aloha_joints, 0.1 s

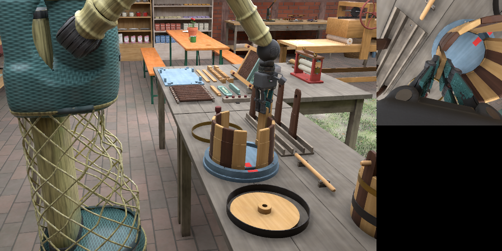R joints 133 13 5 98 -19 -37 72, 777 -290 216, -1 1 -100, -89 -45 0, 13. Torso joints 724. Base. Camera 329 -1619 666, 10 93 -36, 99 -11 1
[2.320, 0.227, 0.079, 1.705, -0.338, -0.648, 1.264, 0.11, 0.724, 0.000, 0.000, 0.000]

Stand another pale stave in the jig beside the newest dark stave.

[2.309, 0.234, 0.075, 1.697, -0.340, -0.645, 1.255, 0.00, 0.724, 0.000, 0.000, 0.000]
